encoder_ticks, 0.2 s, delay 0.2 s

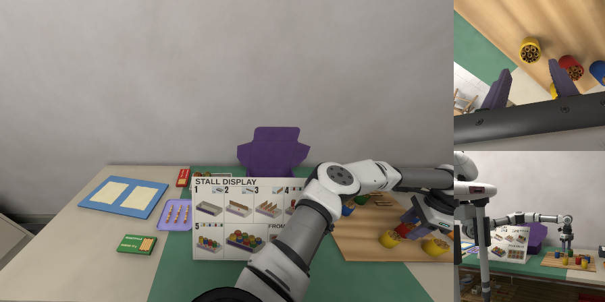R joints 37 99 97 56 79 90 28, 518 -603 981, 0 1 -100, 86 -52 0, 55. Torso joints 673. Base. Camera 258 0 1481, 81 0 -58, 0 -100 0
2472,3171,3151,2690,2948,3068,2368,55,673,0,0,2048

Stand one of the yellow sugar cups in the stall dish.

2464,3143,3162,2699,2959,3041,2368,55,673,0,0,2048
